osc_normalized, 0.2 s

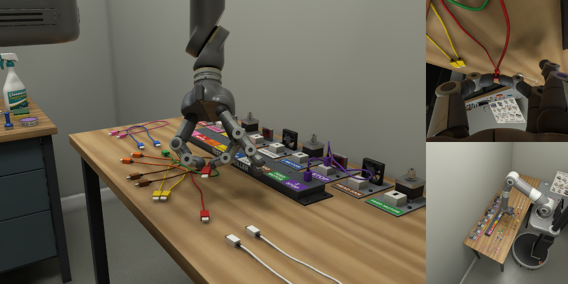R 373 -124 69, -33 -43 -84, 64 -76 14, 8, tips 0 -19 158, 30 95 176, 0 13 160, -30 108 170. Base. Camera -84 -749 378, 57 76 -31, 80 -60 -1

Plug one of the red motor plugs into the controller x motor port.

[0.086, 0.193, 0.068, 0.182, -0.219, 0.184, 1.00, 0.000, 0.016, -0.009, 0.000, 0.000, 0.000, 0.000, -0.025, -0.016, 0.000, 0.000, 0.000, 0.000, 0.000, 0.000]
